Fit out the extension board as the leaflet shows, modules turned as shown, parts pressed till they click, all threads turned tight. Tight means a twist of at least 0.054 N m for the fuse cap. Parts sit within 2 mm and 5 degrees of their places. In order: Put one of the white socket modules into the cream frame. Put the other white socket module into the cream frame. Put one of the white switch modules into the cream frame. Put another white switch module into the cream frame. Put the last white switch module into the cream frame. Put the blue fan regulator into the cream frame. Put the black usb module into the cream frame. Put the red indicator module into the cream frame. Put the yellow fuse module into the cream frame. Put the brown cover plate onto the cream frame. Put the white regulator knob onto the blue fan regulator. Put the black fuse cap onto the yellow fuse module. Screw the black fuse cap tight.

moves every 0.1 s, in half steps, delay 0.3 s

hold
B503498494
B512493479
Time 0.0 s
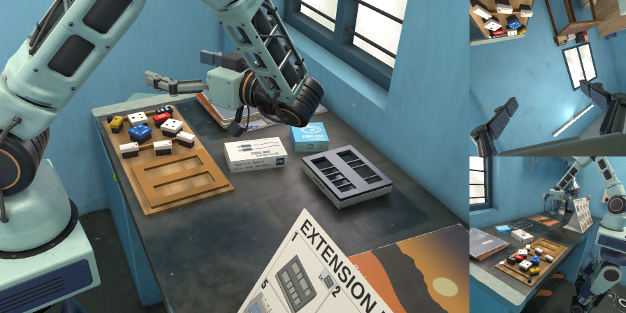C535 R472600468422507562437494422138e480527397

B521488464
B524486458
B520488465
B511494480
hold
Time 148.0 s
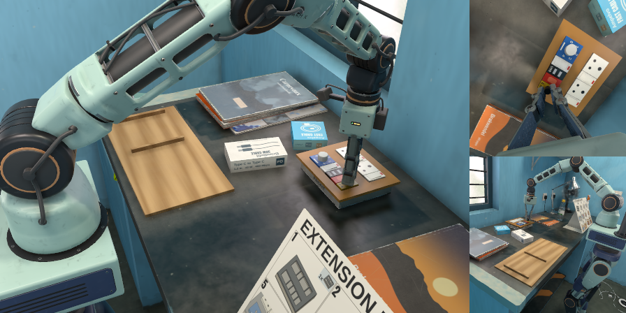C535 R563659457500600500538500593015e506545406

R500502500
hold
hold
hold
hold
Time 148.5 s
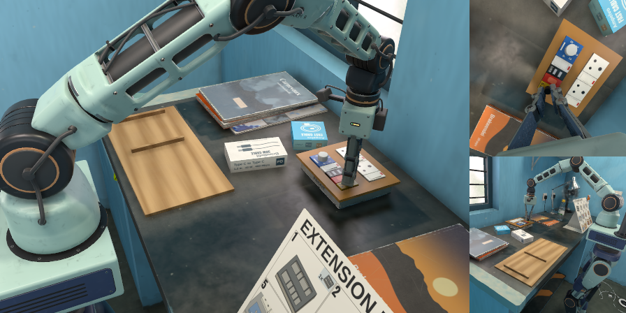C535 R563659457500600500538500593015e506545406

hold
R500502500500504500500
R501502498500516500500
R501502498500536500500
R501502498500564500500
R501502498500586500500
R501502498500592500500
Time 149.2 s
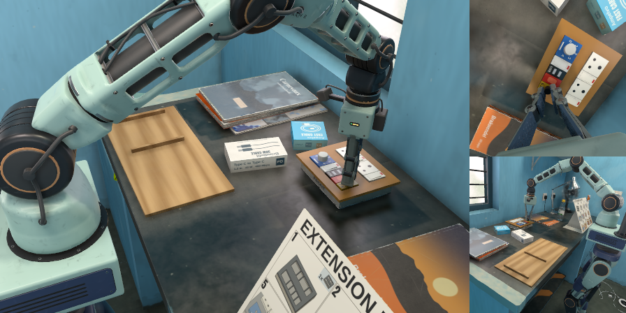C535 R563659457500600500545500589015e505545407

R501502498500594500500
R501504498500592500500
R501504498500590500500
R501502498500592500500
R501502498500592500500
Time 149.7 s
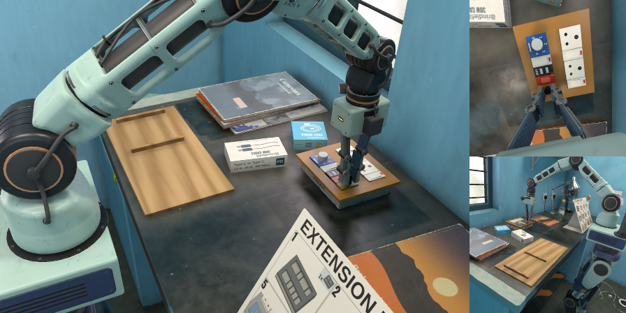C535 R562659457500600500596500529015e502543413

R503504499500592500500
R503502499500592500500
R503502499500592500500
R503502499500592500500
R503502499500590500500
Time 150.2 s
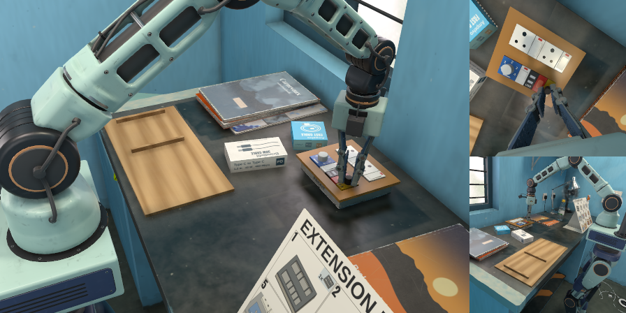C535 R562659457500600501585500447015e498541419

R503504499500592500500
R503502499498592499500
R503502499498592499500
R503504499500592500500
R503504499500592500500
